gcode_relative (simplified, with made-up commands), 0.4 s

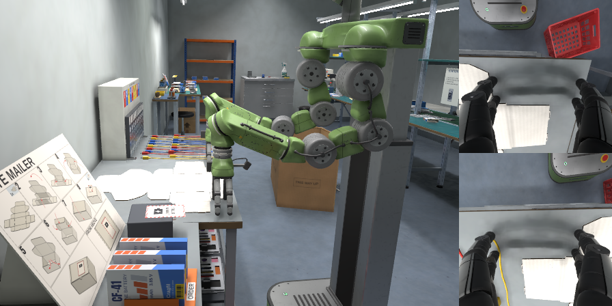R 453 -328 18, 0 -7 -100, 6 100 -7, 126, tips 18 -74 147, 18 72 147, -18 72 147, -18 -74 147. L 480 162 18, 1 7 -100, 5 100 7, 126, tips 18 74 147, 18 -71 148, -18 -71 148, -18 74 147. Base. Camera 641 1258 478, -16 -95 -26, -99 16 3

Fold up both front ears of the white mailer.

T1 G91 G1 X0.8 Y2.5 Z1.1
T1 M100 (index) 0.0 1.0 0.0
T1 M100 (middle) 0.0 1.2 -0.9
T2 G91 G1 X-0.6 Y-2.7 Z1.1
T2 M100 (index) 0.0 -3.1 -1.4
T2 M100 (middle) 0.0 -3.0 -1.4
